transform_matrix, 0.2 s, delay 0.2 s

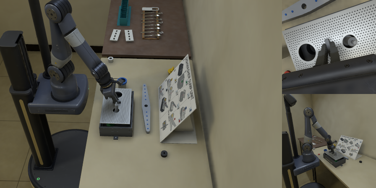R 358 -103 116, 35 0 -94, 0 -100 0, 9. Base. Camera 482 -1328 1332, 0 73 -69, 100 1 2
matrix: 0.936 0.003 0.352 0.358 0.002 -1.000 0.002 -0.103 0.352 -0.001 -0.936 0.116; gripper: 0.009
base: 0.000 0.000 0.000

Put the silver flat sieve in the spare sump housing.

matrix: 0.936 0.002 0.352 0.361 0.002 -1.000 0.002 -0.102 0.352 -0.001 -0.936 0.114; gripper: 0.000
